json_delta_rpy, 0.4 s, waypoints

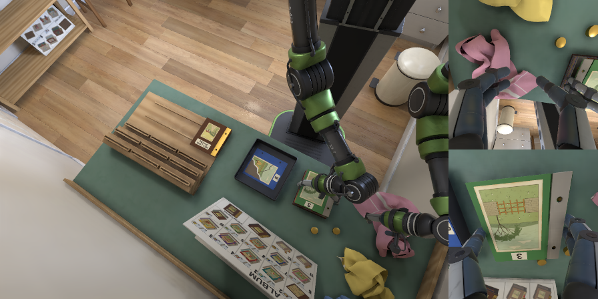R 424 64 47, 0 1 -100, 8 100 1, 124, tips 0 -71 145, 12 70 146, -12 70 147. L 480 262 115, 0 -1 -100, -8 -100 1, 42, tips 0 30 146, 12 -30 147, -12 -29 147. Base. Camera 677 -95 1011, -29 -23 -93, -36 92 -12

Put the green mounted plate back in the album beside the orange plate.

{"right": {"position": {"x": -0.8, "y": 0.0, "z": -2.3}, "grip": 0.87, "thumb": {"thumb_x": 0.0, "thumb_y": 9.9, "thumb_z": 3.0}, "index": {"index_x": 0.0, "index_y": -9.6, "index_z": 2.6}, "middle": {"middle_x": 0.0, "middle_y": -7.2, "middle_z": 2.1}}, "left": {"position": {"x": 0.0, "y": 0.0, "z": -0.1}, "rotation": {"roll": 0.1, "pitch": 0.0, "yaw": 0.0}, "thumb": {"thumb_x": 0.0, "thumb_y": 0.1, "thumb_z": 0.0}, "index": {"index_x": 0.0, "index_y": 0.8, "index_z": 0.0}, "middle": {"middle_x": 0.0, "middle_y": 0.8, "middle_z": 0.0}}, "base": {"forward": -0.1, "left": -0.2, "turn_left": 0.0}}
